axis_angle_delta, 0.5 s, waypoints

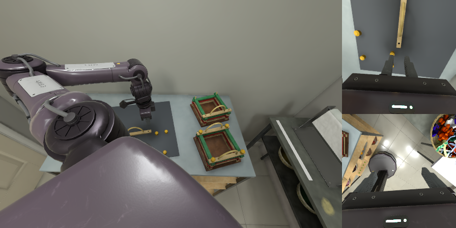R 380 -342 415, 0 0 -100, 0 -100 0, 110. L 272 449 125, 0 0 -100, 48 88 0, 26. Base. Head 50 52. Camera 102 59 696, 39 47 -79, 77 -64 0

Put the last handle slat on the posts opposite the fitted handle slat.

right position: 0.0 0.0 0.0
left position: -8.4 4.6 -3.2; rotation: -0.08 0.05 -1.00 1.2
base: 0.0 0.0 0.0
head: -0.1 0.0
